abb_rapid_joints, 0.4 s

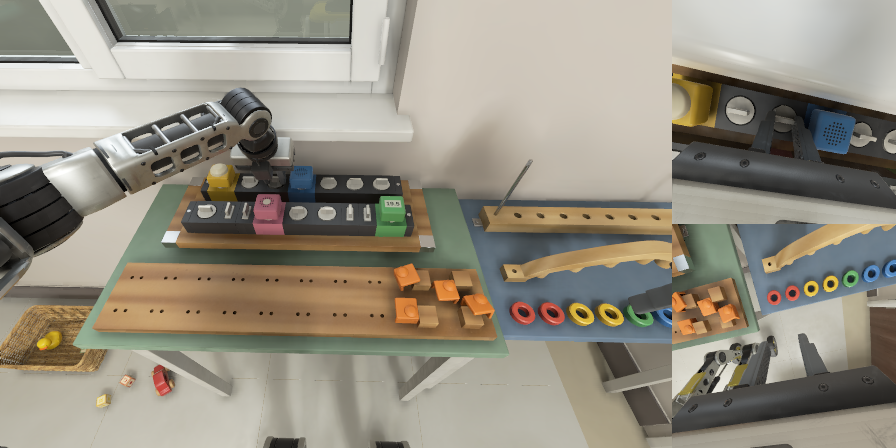R joints 88 109 -92 138 -98 78 -151, 267 -391 206, 17 0 -98, 0 -100 1, 40. L joints 65 26 -73 73 53 -73 46, 593 152 99, 34 0 -94, 0 -100 0, 25. Torso joints 453. Base. Head 2 52. Camera 114 2 540, 62 2 -78, 3 -100 0
T_ROB_R: MoveAbsJ [88.0,109.4,-92.2,137.9,-97.7,78.1,-151.1], vmax, fine, tool0;
T_ROB_R: g_MoveTo 39.6;
T_ROB_L: MoveAbsJ [64.6,26.3,-73.3,72.8,52.8,-73.3,46.3], vmax, fine, tool0;
T_ROB_L: g_MoveTo 24.6;
Set_torso [453.3];
Set_base [0.0,0.0,0.0];
Set_head [1.6,51.6];

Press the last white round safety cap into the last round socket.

T_ROB_R: MoveAbsJ [87.9,108.5,-92.2,137.4,-97.7,78.4,-150.7], vmax, fine, tool0;
T_ROB_L: MoveAbsJ [62.6,25.3,-73.9,70.0,51.6,-70.4,45.7], vmax, fine, tool0;
T_ROB_L: g_MoveTo 0.0;
Set_torso [452.3];
